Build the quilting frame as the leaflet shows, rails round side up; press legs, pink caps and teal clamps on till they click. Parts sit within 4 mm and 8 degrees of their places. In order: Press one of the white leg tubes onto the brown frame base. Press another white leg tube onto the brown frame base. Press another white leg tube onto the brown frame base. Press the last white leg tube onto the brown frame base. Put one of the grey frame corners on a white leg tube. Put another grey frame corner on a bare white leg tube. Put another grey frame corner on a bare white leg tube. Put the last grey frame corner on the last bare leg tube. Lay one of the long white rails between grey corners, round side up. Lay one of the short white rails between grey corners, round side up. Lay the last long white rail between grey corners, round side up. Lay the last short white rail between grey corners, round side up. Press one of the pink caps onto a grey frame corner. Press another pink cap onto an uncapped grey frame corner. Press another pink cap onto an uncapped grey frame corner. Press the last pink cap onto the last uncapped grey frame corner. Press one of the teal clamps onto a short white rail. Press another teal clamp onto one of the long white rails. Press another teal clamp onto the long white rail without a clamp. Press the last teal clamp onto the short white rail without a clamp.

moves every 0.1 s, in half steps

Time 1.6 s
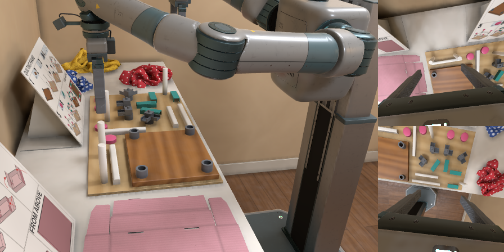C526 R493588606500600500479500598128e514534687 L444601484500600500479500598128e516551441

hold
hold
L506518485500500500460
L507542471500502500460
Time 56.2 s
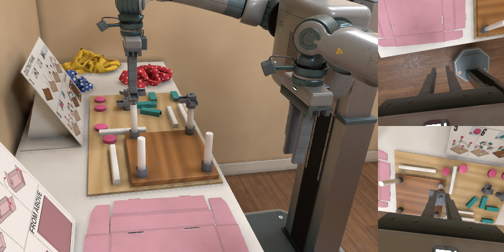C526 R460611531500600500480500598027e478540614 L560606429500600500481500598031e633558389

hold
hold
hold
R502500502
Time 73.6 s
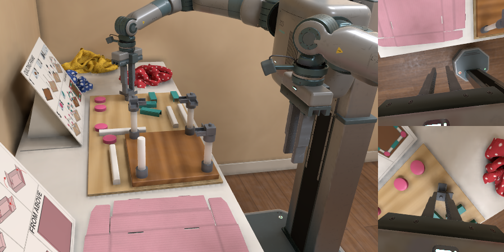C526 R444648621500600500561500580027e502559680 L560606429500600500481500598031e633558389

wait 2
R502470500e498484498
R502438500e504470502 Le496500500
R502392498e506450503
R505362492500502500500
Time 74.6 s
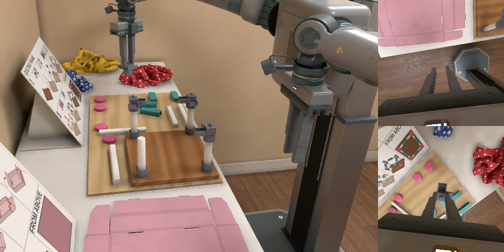C526 R445615612500600500564500577027e501545677 L561606430500600500481500598031e633558389

R531438352500520500500e446450407
R532460341500522500500e443456395
R534476337500522500500
R534480337498524500500
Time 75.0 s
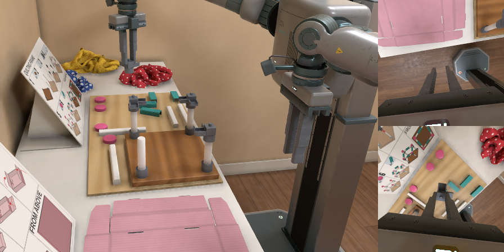C526 R450606587500600501573500569027e492537661 L560606429500600500481500598031e633558389

R534482337498524500500
R534482337498524500500e457474366
R535482335498522500500e463474359
R535482335498522502500e472474356
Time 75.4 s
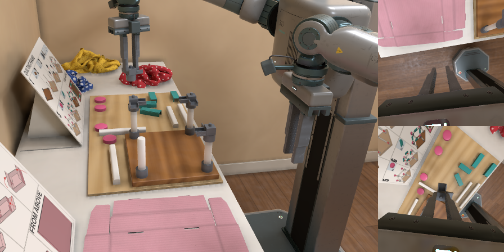C526 R455603559501600501582499558027e484532639 L560606429500600500481500598031e633558389

R534482337498522502500e478480353
R534482337498524502500e487482350
R532482339498524500500e495486345
R532482337498524500500
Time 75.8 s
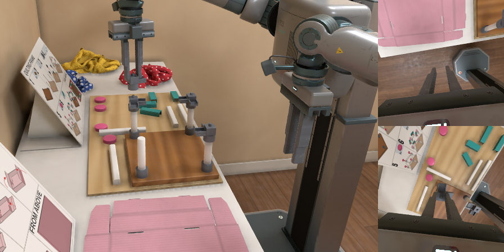C526 R461601530500600500589499546027e481529613 L561606429500600500481500598031e633558389

R534482337498522502500
R534482337498522502500
R534486337498522502500
R534492339498524502500
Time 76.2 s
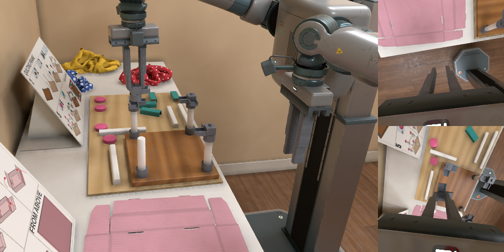C526 R465598506501600500594499535027e484528586 L561606429500600500481500598031e633558389

R531510349498522502500
R527528366500520502500
R519550402500514502500
R513560437
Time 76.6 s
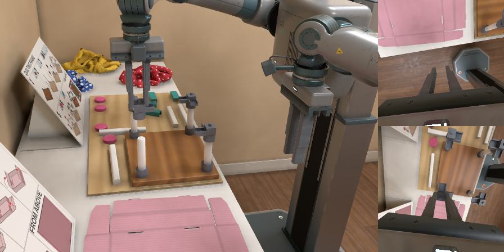C526 R471602478501600501598499522027e493533561 L561606429500600500481500598031e632558389

R505556470498504504500
R503540490
R502520500
R502508502
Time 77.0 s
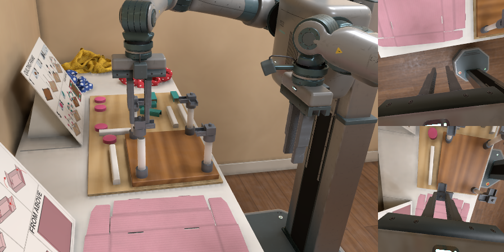C526 R472610474500600500598500520027e493538557 L560606429500600500481500598031e632558389

hold
hold
hold
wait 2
R502498504
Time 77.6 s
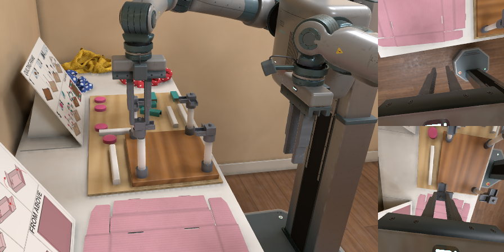C526 R471610474500600500598500520027e493538557 L561606429500600500481500598031e632558389

R501498506
hold
R501496506
hold
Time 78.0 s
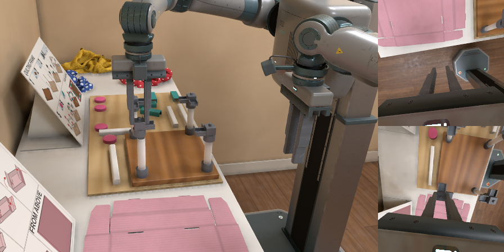C526 R471610474500600500598500520027e493538557 L561606429500600500481500598031e632558389

hold
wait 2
R506500503
R510502503
R510506503
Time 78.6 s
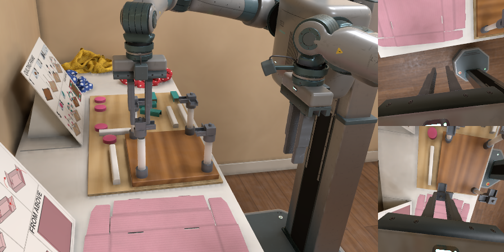C526 R472611474500600500598500520027e493538558 L561606429500600500481500598031e632558389

R508508505
R504510504
R502512504
R502512502
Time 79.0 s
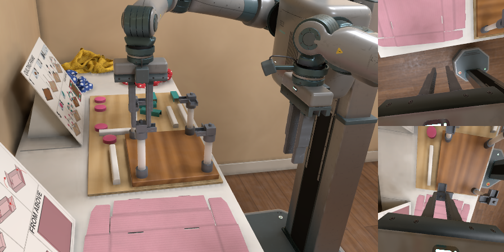C526 R472613475500600500598500520027e492539558 L561606429500600500481500598031e632558389

R504512502
R504512502
R504512502
R502514502
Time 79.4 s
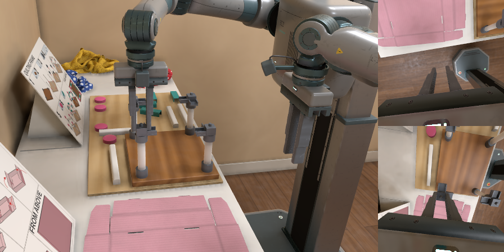C526 R472615475500600500598500520027e492540558 L561606429500600500481500598031e632558389

R502512502
R502512502
R502512502
R502512502
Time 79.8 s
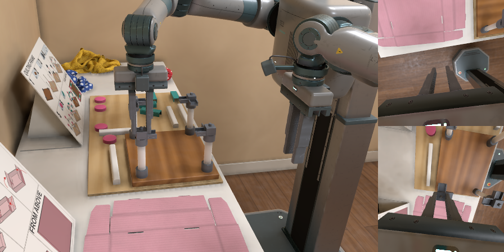C526 R472618474500600500598500520027e492542558 L561606429500600500481500598031e632558389

R502512504
R502498502
hold
R502498502
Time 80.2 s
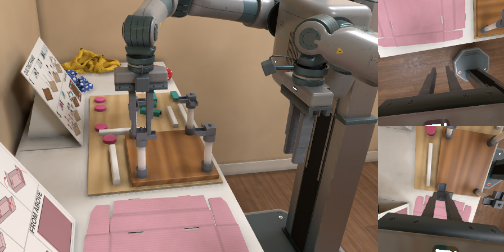C526 R472618474500600500598500520027e492542558 L561606429500600500481500598031e632558389

hold
hold
hold
R502498504500500500510
hold
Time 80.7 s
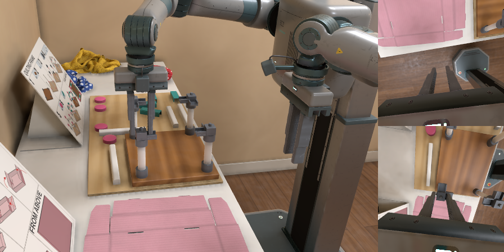C526 R473618475500600500598500520037e492542558 L561606429500600500481500598031e632558389

hold
hold
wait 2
R500470504
R491446511498500500493
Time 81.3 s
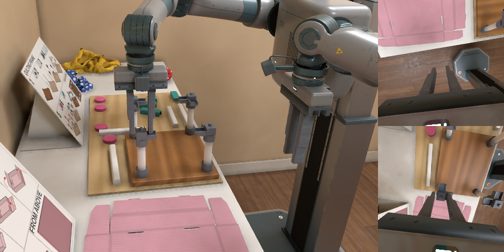C526 R472616475500600500598500520037e492542558 L560606429500600500481500598031e632558389

R462436536
R428452564500498500500
R404496584500498498500
R398542585500496498500
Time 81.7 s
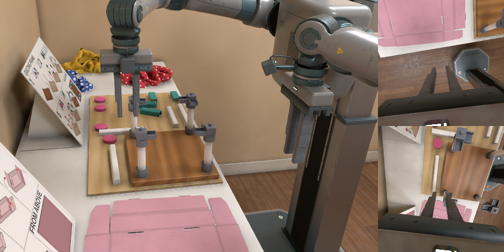C526 R463609482500600500598500521030e489538564 L561606429500600500481500598031e632558389

R417594573
R440624554
R466638532
R484634518
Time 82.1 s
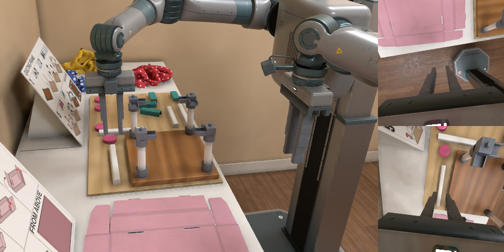C526 R450631493501600500597499522030e484550571 L560606429500600500481500598031e633558389

R495618509
R500596504
R502568502
R502542502
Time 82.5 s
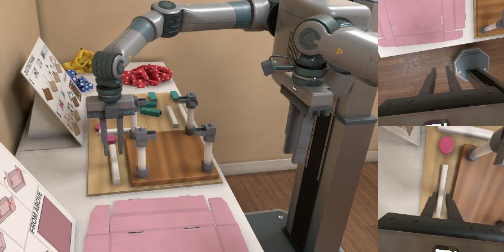C526 R450647493501600500597499522030e484561570 L561606429500600500481500598031e633558389

R502520502
hold
hold
hold
R504512502500498502500
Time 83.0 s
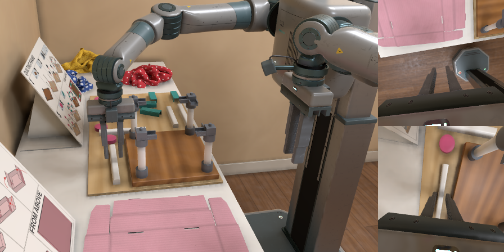C526 R450649493500600500597500522030e484563570 L561606429500600500481500598031e633558389

R504524502
R504534502
R502532500
R502524502
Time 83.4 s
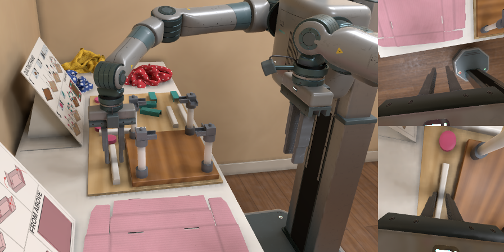C526 R450654493500600500597500523030e484565569 L561606429500600500481500598031e633558389

R502514502
R502506502
hold
hold
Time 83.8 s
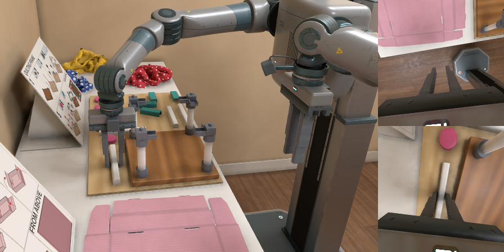C526 R450656493500600500597500523030e485567569 L561606429500600500481500598031e633558389

R502498502500500500470
hold
hold
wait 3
R502474502
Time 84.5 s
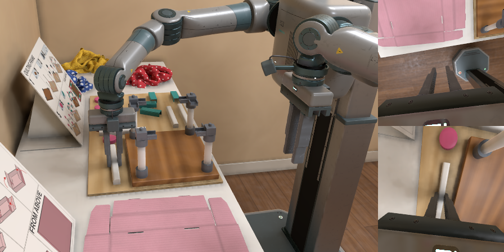C526 R450656493500600500597500523019e485567569 L561606429500600500481500598031e633558389

R502444502
R502402502
R504370504
R506352505
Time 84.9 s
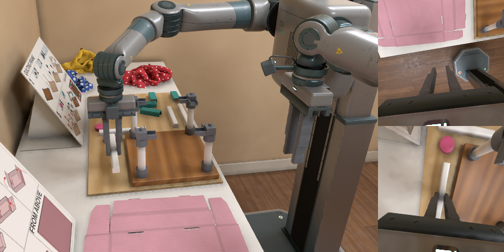C526 R450643493499600500597501523019e484559570 L560606429500600500481500598031e633558389

R509346507e505408507
R517348512
R530356521502502500500
R555384534506502501500
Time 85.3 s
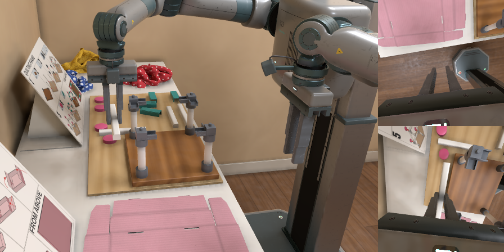C526 R452618494499600500597501523019e484543574 L561606429500600500481500598031e633558389

R575422547508502501500
R579468549508502499500
R568502544506502499500
R543522529504502498500
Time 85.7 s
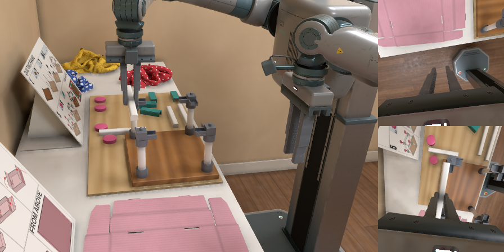C526 R464609501498600504598501522019e484534582 L561606429500600500481500598031e633558389

R522526517
R509518507
hold
hold
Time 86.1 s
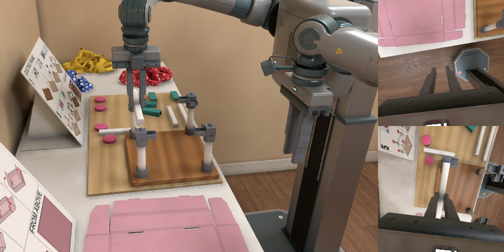C526 R466613503499600505598500521019e483535583 L560606429500600500481500598031e633558389

hold
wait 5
R504498500
hold
hold
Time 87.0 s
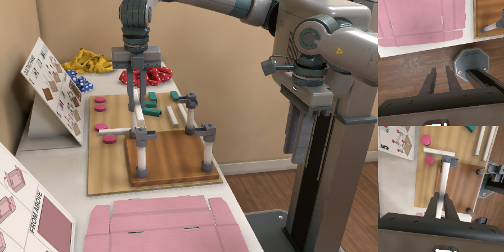C526 R466613503499600505598500521019e483535583 L561606429500600500481500598031e633558389

R502498502
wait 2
R500500504
R500504504
R500508504
R502510502
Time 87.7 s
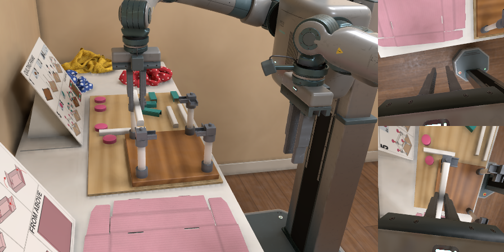C526 R466613503499600505598500521019e483536583 L561606429500600500481500598031e633558389

R502510502
R504508500
R504506498
R504506498498502500500
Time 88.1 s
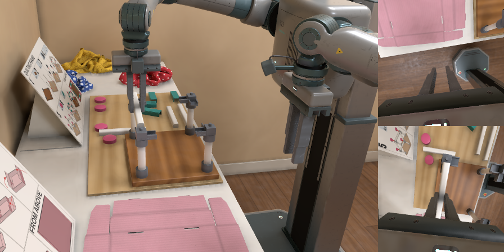C526 R466615503499600505598500521019e483537583 L561606429500600500481500598031e633558389

R502508500496502500500
R502510502494500499500
R500510502492500499500
R502510502
